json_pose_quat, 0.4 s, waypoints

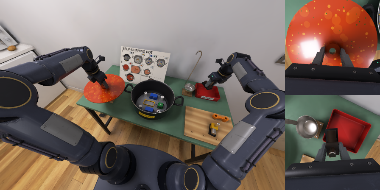R 645 -341 130, 19 8 -98, 39 -92 0, 34. L 426 366 177, 16 -6 -98, -34 -94 0, 43. Base. Camera 48 18 611, 62 15 -77, 23 -97 0
{"right": {"position": [0.645, -0.341, 0.130], "rotation": [0.020, -0.975, -0.197, -0.100], "gripper": 0.034}, "left": {"position": [0.426, 0.366, 0.177], "rotation": [0.017, 0.981, -0.171, 0.085], "gripper": 0.043}, "base": [0.000, 0.000, 0.000]}

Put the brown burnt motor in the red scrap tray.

{"right": {"position": [0.665, -0.356, 0.081], "rotation": [0.011, -0.986, -0.131, -0.106], "gripper": 0.022}, "left": {"gripper": 0.031}, "base": [0.000, 0.000, 0.001]}
